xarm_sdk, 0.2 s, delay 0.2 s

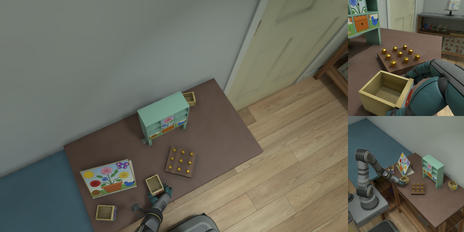R 397 32 43, 66 0 -75, 0 -100 0, 48, tips 13 8 105, 20 68 105, 5 68 105. Base. Camera 247 62 1098, 35 -20 -91, -46 -89 2
arm.set_servo_cartesian([397.0, 32.0, 43.1, -179.9, -41.7, -0.2])
arm.set_gripper_position(502)
arm.move_thumb(12.9, 7.8, 104.7)
arm.move_index(19.9, 68.1, 105.5)
arm.move_middle(5.5, 67.9, 104.9)
base.move(0.0, 0.0, 0.0)

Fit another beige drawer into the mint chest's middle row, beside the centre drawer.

arm.set_servo_cartesian([449.3, -4.0, 99.0, -180.8, -41.6, -0.2])
arm.set_gripper_position(345)
arm.move_thumb(14.0, 28.8, 101.7)
arm.move_index(18.9, 56.9, 104.3)
arm.move_middle(5.2, 57.6, 102.8)
base.move(-0.2, -0.1, 0.0)
